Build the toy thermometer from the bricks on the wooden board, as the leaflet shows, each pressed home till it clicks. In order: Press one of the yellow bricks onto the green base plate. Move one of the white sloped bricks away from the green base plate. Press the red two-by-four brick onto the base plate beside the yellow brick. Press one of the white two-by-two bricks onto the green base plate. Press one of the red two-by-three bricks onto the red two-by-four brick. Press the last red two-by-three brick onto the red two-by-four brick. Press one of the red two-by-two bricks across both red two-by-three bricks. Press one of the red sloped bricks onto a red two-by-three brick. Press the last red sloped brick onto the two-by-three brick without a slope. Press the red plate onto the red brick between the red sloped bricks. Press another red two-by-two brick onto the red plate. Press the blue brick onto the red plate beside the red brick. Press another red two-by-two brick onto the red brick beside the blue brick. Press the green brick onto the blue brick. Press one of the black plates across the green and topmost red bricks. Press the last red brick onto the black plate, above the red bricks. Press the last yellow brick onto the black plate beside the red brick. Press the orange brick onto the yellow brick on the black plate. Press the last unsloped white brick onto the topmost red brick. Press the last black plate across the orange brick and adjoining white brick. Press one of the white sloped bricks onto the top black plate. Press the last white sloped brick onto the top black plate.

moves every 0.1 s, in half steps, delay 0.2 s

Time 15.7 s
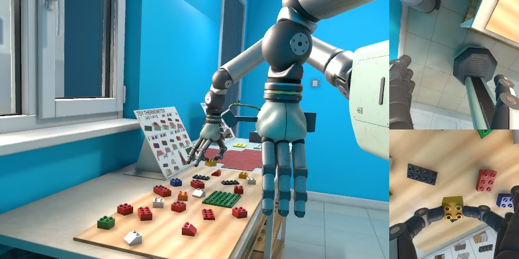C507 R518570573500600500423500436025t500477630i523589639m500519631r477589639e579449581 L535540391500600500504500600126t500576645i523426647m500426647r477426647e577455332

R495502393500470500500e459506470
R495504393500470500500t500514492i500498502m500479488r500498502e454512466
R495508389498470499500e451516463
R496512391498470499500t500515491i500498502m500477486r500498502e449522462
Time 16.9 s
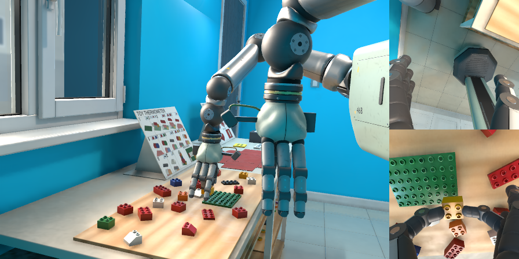C507 R515579518500600500464500407024t500477630i523584642m500519631r477584642e555463565 L535540391500600500504500600126t500576645i523426647m500426647r477426647e577455332

hold
Rt500520487i500498501m500471480r500498501
R501500503
Rt500521487i500498501m500470479r500498501
R501500503
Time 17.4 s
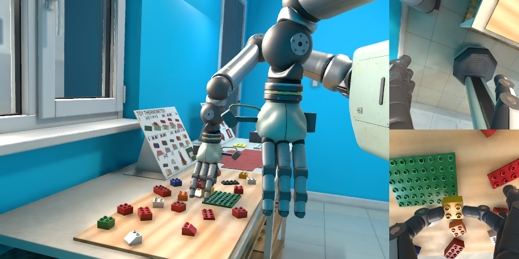C507 R515579518500600500464500407024t500477630i523581643m500519631r477581643e555464565 L535540391500600500504500600126t500576645i523426647m500426647r477426647e577455332

Rt500522486i500498501m500470478r500498501
hold
hold
R506500502502500501500
R507502504504498501500
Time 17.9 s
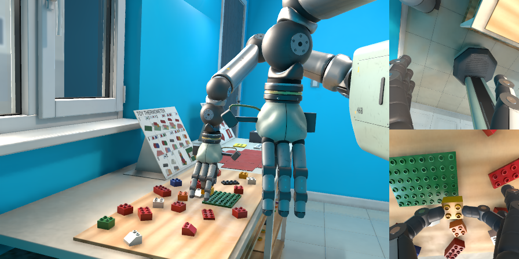C507 R515579518500600500464500407024t500477630i523579644m500519631r477579644e555464565 L535540391500600500504500600126t500576645i523426647m500426647r477426647e577455332

hold
hold
hold
R502494501 L502494501
R502482501e498488499 L502482501e497482503
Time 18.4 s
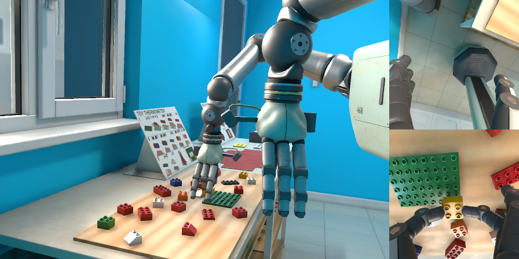C507 R515579519500600501465501406024t500477630i523579645m500519631r477579645e555464565 L535540391500600500504500600126t500576645i523426647m500426647r477426647e577455332

R502466501e496470499 L502464501e497466503
R502452501e499458497 L504452501e497456503
R504448501e501456498 L504450501e497456501
R504454501e499458497 L502454501e497458503
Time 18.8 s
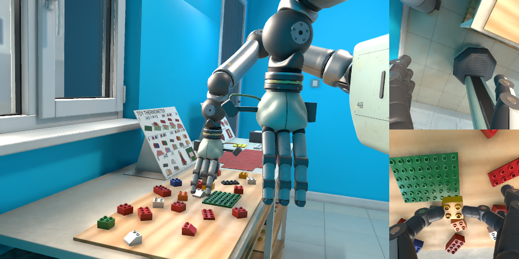C507 R515574519500600501465501406024t500477630i523579645m500519631r477579645e555460565 L535535391500600500504500600126t500576645i523426647m500426647r477426647e577451332

R502456501e497460497 L502456501e497458503
R502462501e495464496 L502462501e495460503
R502476501e493474496 L502474501e493466502
hold
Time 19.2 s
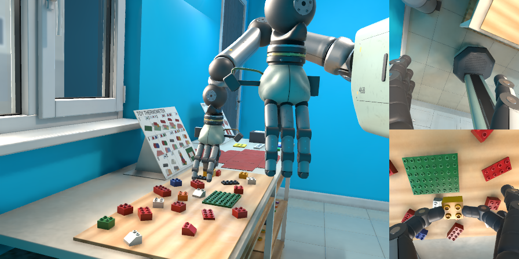C507 R515564519500600501465501406024t500477630i523579645m500519631r477579645e556450565 L535525391500600500504500600126t500576645i523426647m500426647r477426647e577441332

hold
hold
hold
hold
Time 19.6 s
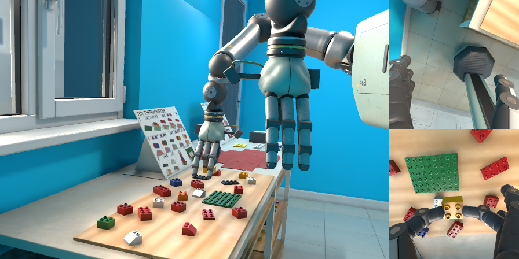C507 R515562519500600501465501406024t500477630i523579645m500519631r477579645e555447565 L535523391500600500504500600126t500576645i523426647m500426647r477426647e577437332

hold
R500496506
R499494515
R500490525500498500500
R498484537
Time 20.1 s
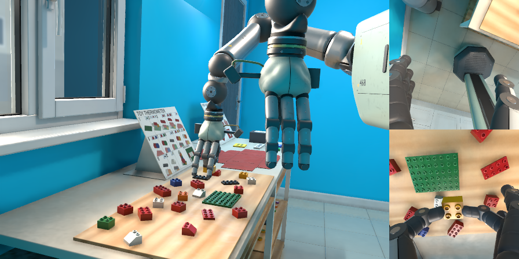C507 R515562519500600501465501406024t500477630i523579645m500519631r477579645e555446565 L535523391500600500504500600126t500576645i523426647m500426647r477426647e577437332

R499480548500496500500e522482518
R500476557500494500500e527478521
R500472563t500522484i500499500m500470479r500499500e531482527
R501470572500496500500e537478529
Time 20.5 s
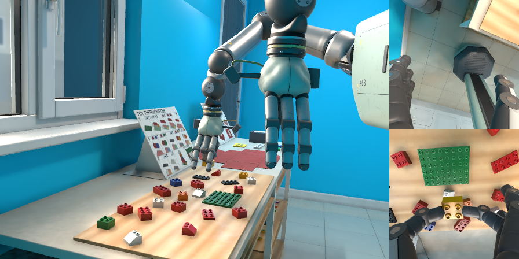C507 R515559527500600501467501406024t500477630i523579645m500519631r477579645e559444569 L535523391500600500504500600126t500576645i523426647m500426647r477426647e577437332

R506468578500494500500e539476528
R508462583500494500500e545476530
R514460585500494500500e548478528
R520460587500494500500e550478527
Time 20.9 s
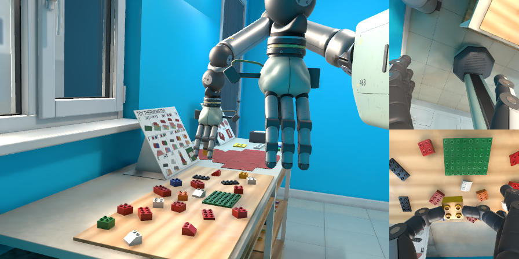C507 R515552544500600501471501404024t500477630i523578645m500519631r477578645e568439576 L535523391500600500504500600126t500576645i523426647m500426647r477426647e577437332

R523458590502494501500e553478526
R529458590503494499500e553480524
R537460586501494498500e556482523
R541462585500492500500e558484521
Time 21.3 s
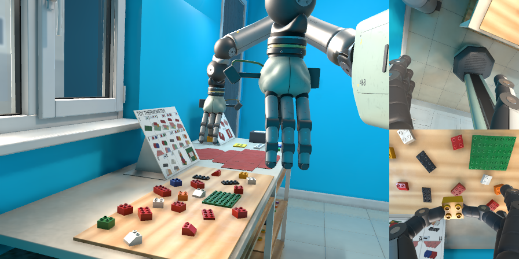C507 R518544561499600501475500403024t500477630i523578645m500519631r477578645e581434583 L535523391500600500504500600126t500576645i523426647m500426647r477426647e577437332

R547464581500492500500e559486519
R551468574503494499500e558490517
R557472569503494499500e558494517
R559480564501492498500e558498515
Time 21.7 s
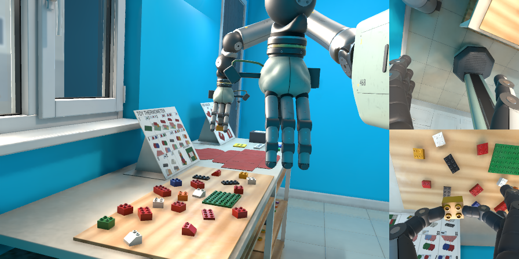C507 R528535582499600500481500402024t500477630i523578645m500519631r477578645e595431589 L535523391500600500504500600126t500576645i523426647m500426647r477426647e577437332

R562484556501492498500e556500514
R563490550502494501500e556506514
R561496545e554510514
R560502543501502498500e549516512
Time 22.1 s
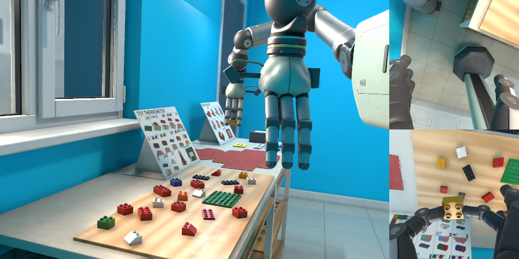C507 R539532594500600500486500401024t500477630i523578645m500519631r477578645e609431593 L535523391500600500504500600126t500576645i523426647m500426647r477426647e577437332

R559506538501504498500e545518511
R556514533501506498500e545518511
R558518530501508498500e543520510
R556526523500508500500e542520507
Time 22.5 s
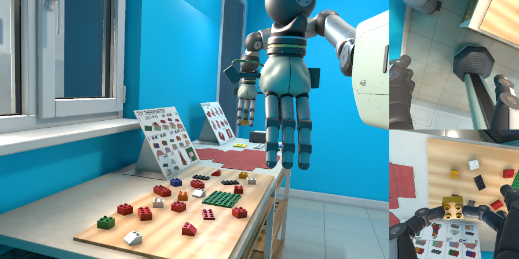C507 R552532604500600500486500401024t500477630i523578645m500519631r477578645e622434596 L535523391500600500504500600126t500576645i523426647m500426647r477426647e577437332

R554540514500514500500e539526509
R544560500500522500500e530548516
R521572482501526498500e515568524
R499570466501520498500e496582526
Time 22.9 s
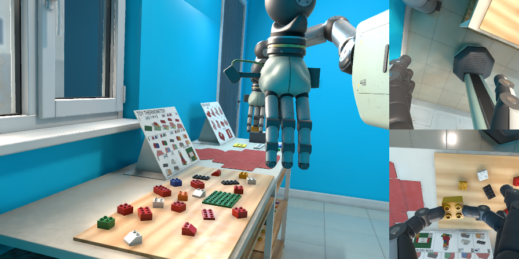C507 R565540610500600500476500403024t500477630i523578645m500519631r477578645e632439598 L535523391500600500504500600126t500576645i523426647m500426647r477426647e577437332

R483554463502512501500e491580522
R477542461500508500500e484572518
R477532461e477562513
R476528463500502500500e472558510
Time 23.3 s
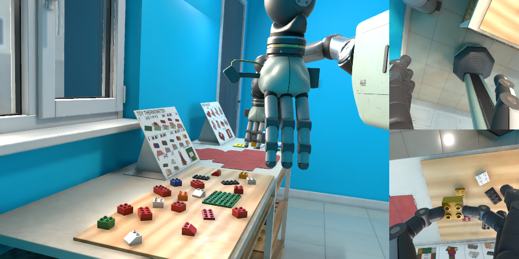C507 R564554603500600500464500407024t500477630i523578645m500519631r477578645e633455603 L535523391500600500504500600126t500576645i523426647m500426647r477426647e577437332

R476522465e472550508
R475518467e472538503
R477514469500498500500e468532502
R480510472e472530501
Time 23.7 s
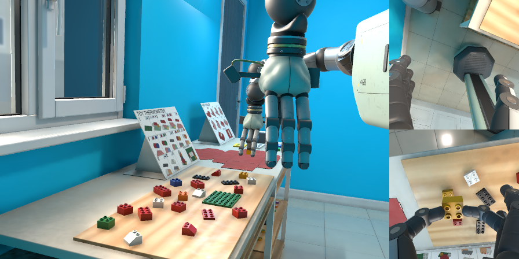C507 R558560595500600500462500407024t500477630i523578645m500519631r477578645e628467605 L535523391500600500504500600126t500576645i523426647m500426647r477426647e577437332

R480506477502498501500
R485504480
R487502483500498500500
R488502485
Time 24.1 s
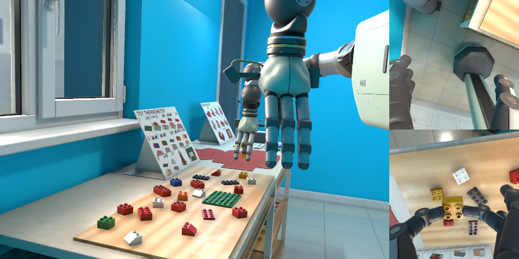C507 R553563590500600500464500407024t500477630i523578645m500519631r477578645e622473605 L535523391500600500504500600126t500576645i523426647m500426647r477426647e577437332

R493502489
R497500495
R499498497
hold
